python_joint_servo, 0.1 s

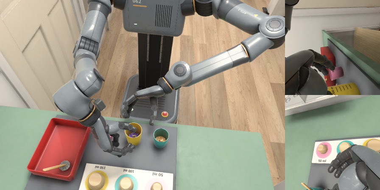R joints 63 15 -15 66 61 -92 66, 687 13 145, -41 74 -54, 80 1 -60, 34, tips 17 21 123, 26 72 125, 6 72 125, -13 40 67. L joints 72 70 -91 123 7 -16 12, 568 19 76, 80 -14 -59, 16 99 -1, 78, tips 17 0 124, 28 -94 125, 6 -94 124, -17 -94 121. Torso joints 510. Camera 976 98 752, -60 -10 -79, -17 99 0
right.servo_j([1.101, 0.264, -0.262, 1.144, 1.065, -1.600, 1.150])
right.gripper.move(0.034)
right.move_thumb(0.017, 0.021, 0.123)
right.move_index(0.026, 0.072, 0.125)
right.move_middle(0.006, 0.072, 0.125)
right.move_ring(-0.013, 0.040, 0.067)
left.servo_j([1.254, 1.228, -1.593, 2.143, 0.124, -0.274, 0.216])
left.gripper.move(0.078)
left.move_thumb(0.017, 0.000, 0.124)
left.move_index(0.028, -0.094, 0.125)
left.move_middle(0.006, -0.094, 0.124)
left.move_ring(-0.017, -0.094, 0.121)
torso.move(0.510)

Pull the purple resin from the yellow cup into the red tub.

right.servo_j([1.101, 0.264, -0.263, 1.141, 1.064, -1.599, 1.150])
right.gripper.move(0.035)
right.move_thumb(0.017, 0.022, 0.123)
left.servo_j([1.246, 1.203, -1.590, 2.108, 0.123, -0.264, 0.212])
left.gripper.move(0.073)
left.move_thumb(0.017, -0.004, 0.124)
left.move_index(0.028, -0.091, 0.125)
left.move_middle(0.006, -0.090, 0.124)
left.move_ring(-0.017, -0.090, 0.121)
